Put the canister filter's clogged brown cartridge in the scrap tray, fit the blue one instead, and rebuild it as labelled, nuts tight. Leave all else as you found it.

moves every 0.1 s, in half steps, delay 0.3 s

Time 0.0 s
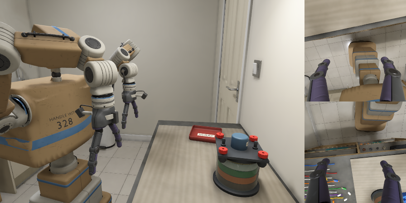C515 R466573377500600500530500596126t500426646i500574647e412497362 L472579467500600500470500405126t500575646i500426647e467498521

R497498501 L497498501
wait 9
R497494501 L499496502
R497488501e507498498 L499488502e505496498
R497480503e510494495 L497480501e507490498
R499472504e512486496 L497472501e507482498
R497464501e511480498 L497466501e505476498
R497456501e509472499 L497456501e503468497
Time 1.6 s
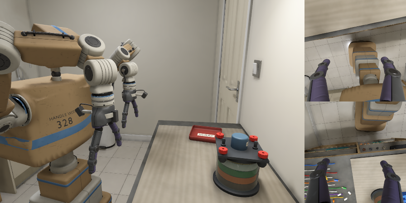C515 R466570377500600500529500596126t500426646i500574647e412496361 L472577467500600500470500405126t500575646i500426647e467497521

R497450503e508466503 L497448503e501462498
R499444502e508462507 L497444503e499460497
R499448502e506460507 L497448501e499460497
R497452501e504460506 L497452501e501462496
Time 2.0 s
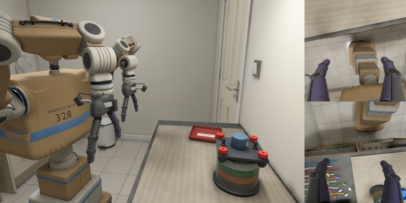C515 R466561377500600500530500595126t500426646i500574647e413489361 L472568467500600500470500405126t500575646i500426647e468490521

R497454501e502460505 L499456502e501464496
R497458501e503460503 L499458502e503464497
R497454503e502458505 L497454501e501460496
R497456503e503460503 L497456501e501462496
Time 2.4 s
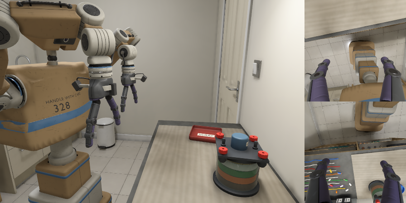C515 R466551377500600500530500596126t500426646i500574647e414480362 L472558467499600500470500405126t500575646i500426647e468481521

R497456501e502460505 L497456501e501462496
R499458502e503462503 L497458501e501464496
R499454502e504460506 L497456501e501462498
R497458501e503460503 L497458501e503464499
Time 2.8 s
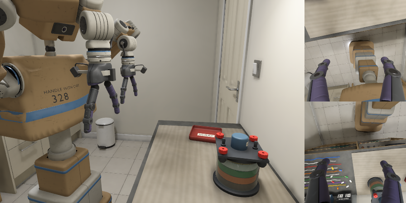C515 R466542377500600500530500596126t500426646i500574647e413471362 L472548467500600500470500405126t500575646i500426647e468472521

R497456501e503458503 L497456503e503462499
R497454501e503458503 L497454503e501462498
R497454503e503460503 L497454501e501462496
R497456503e503460503 L497456501e501464496
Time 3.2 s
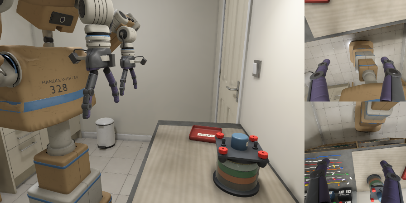C515 R466533377500600500530500596126t500426646i500574647e413462363 L472540467499600500470500405126t500575646i500426647e468464521

R497456501e504460506 L499456502e501462496
R497458501e505462504 L499458502e503464497
R497458503e506462502 L497458501e503464497
R497454503e503460503 L497456501e503462497
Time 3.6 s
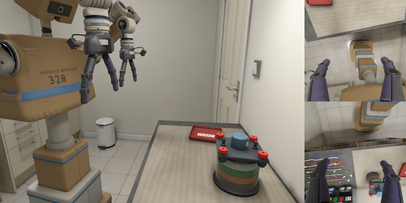C515 R466523377500600500530500596126t500426646i500574647e413453363 L472530467499600500470500405126t500575646i500426647e468455521

R497454501e502458505 L497454503e503462497
R497454501e505458504 L497454503e503462497
R497456503e505460504 L497456501e503462497
R497458501e505460504 L497458501e503464497
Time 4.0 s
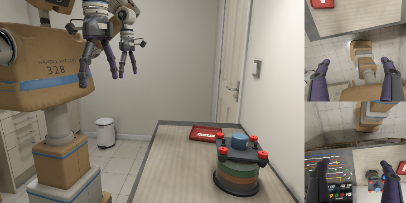C515 R466514377500600500530500596126t500426646i500574647e413444363 L472521467500600500470500405126t500575646i500426647e469447520

R497458501e505462504 L497458501e503466497
R497458503e506462502 L497460503e503466497
R497464503e504464500 L497466503e505466498
R497474501e505472498 L497474501e505472498
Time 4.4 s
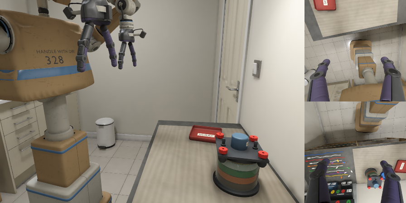C515 R466505376500600500530500596126t500426646i500574647e413434363 L472512467499600500470500405126t500575646i500426647e469439520

R497482501e506484500 L497482501e503482497
hold
hold
hold
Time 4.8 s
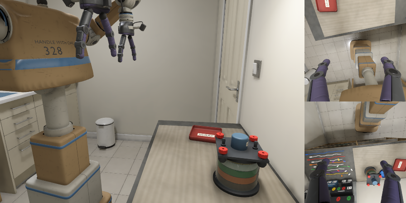C515 R466500377500600500530500596126t500426646i500574647e414428362 L472507467500600500470500405126t500575646i500426647e470433520

L497494503
hold
R496498500
R488512491500496500500e493502489
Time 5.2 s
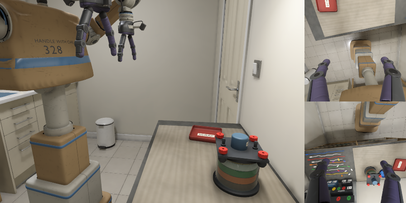C515 R466500377500600500530500596126t500426646i500574647e414428362 L472506467500600500470500405126t500575646i500426647e470432520

R478530479500492500500e483504472
R464550463500486500500e470506459
R456564452500482500500e468518448
R448576445500480500500e468534437
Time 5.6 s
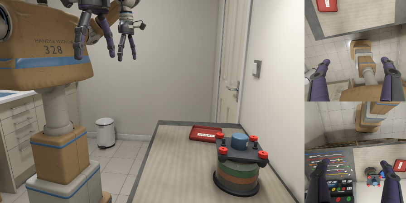C515 R464503374500600500527500596126t500426646i500574647e411428359 L472506467499600500470500405126t500575646i500426647e470432520

R447580442500478500500e470548431
R446584439500476500500
R448584440500478500500
R447584442500478500500
